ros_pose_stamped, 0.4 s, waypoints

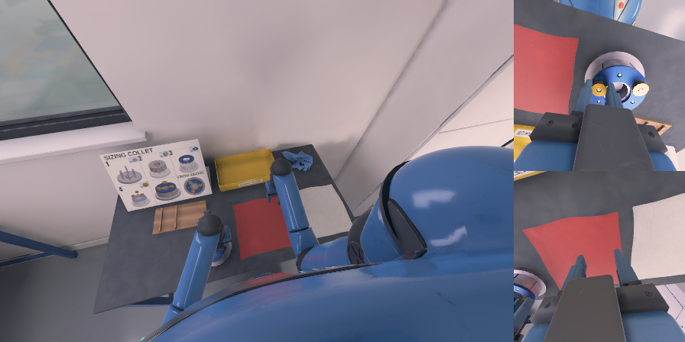R 430 -259 117, 0 1 -100, -15 -99 -1, 54. L 336 28 85, 0 -1 -100, 10 100 -1, 27. Base. Camera 97 -28 876, 54 -22 -81, -38 -92 0
right_pose: {position: {x: 0.4299, y: -0.2593, z: 0.1170}, orientation: {x: -0.997, y: 0.076, z: -0.002, w: 0.003}}
right_gripper: {position: 0.0538}
left_pose: {position: {x: 0.3363, y: 0.0283, z: 0.0850}, orientation: {x: 0.049, y: 0.999, z: -0.003, w: 0.001}}
left_gripper: {position: 0.0273}
base: {forward: 0.0000, left: 0.0000, turn_left: 0.000}

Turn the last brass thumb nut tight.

right_pose: {position: {x: 0.4297, y: -0.2596, z: 0.1173}, orientation: {x: -0.997, y: 0.073, z: -0.004, w: 0.000}}
left_pose: {position: {x: 0.3365, y: 0.0281, z: 0.0847}, orientation: {x: 0.051, y: 0.999, z: -0.003, w: 0.001}}
left_gripper: {position: 0.0423}
base: {forward: 0.0001, left: 0.0000, turn_left: 0.000}
